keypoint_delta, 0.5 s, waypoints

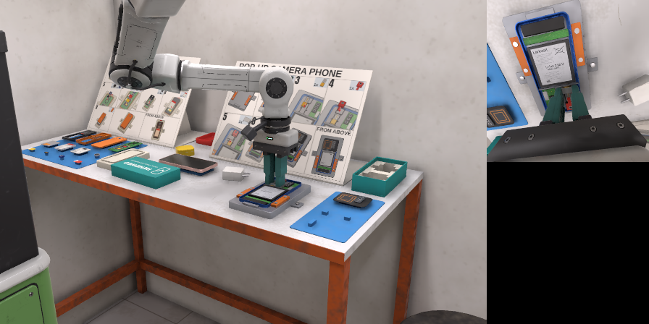R 71 399 1052, 0 100 0, -82 0 57, 18. Base. Camera 432, 0 32 95, 100 1 0

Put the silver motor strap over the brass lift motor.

R500499499513501492488501510 B500500500
